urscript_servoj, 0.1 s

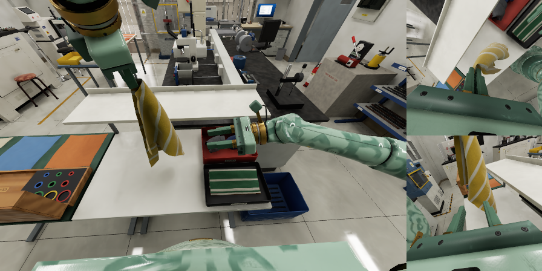R joints 62 57 -75 122 132 -28 -51, 383 -44 368, 10 96 -25, 99 -11 -1, 41. L joints 141 34 -106 115 138 -104 42, 413 142 544, 41 10 -91, -82 -38 -42, 3. Torso joints 450. Base. Head -3 48. Camera 112 -4 686, 67 -3 -74, -5 -100 0
servoj([1.0788, 0.9947, -1.3174, 2.1313, 2.3114, -0.4929, -0.8874]) # right
rq_move(159) # right
servoj([2.4639, 0.5919, -1.8476, 2.0064, 2.4130, -1.8093, 0.7341]) # left
rq_move(248) # left
set_torso([0.450])
set_base([0.000, 0.000, 0.0000])
set_head([-0.0514, 0.8362])

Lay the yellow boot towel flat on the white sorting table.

servoj([1.0882, 0.9735, -1.3308, 2.1309, 2.2834, -0.4712, -0.8675]) # right
servoj([2.4881, 0.5605, -1.8853, 1.9864, 2.4328, -1.8155, 0.8128]) # left
rq_move(241) # left
set_base([0.000, 0.000, 0.0001])
set_head([-0.0537, 0.8376])
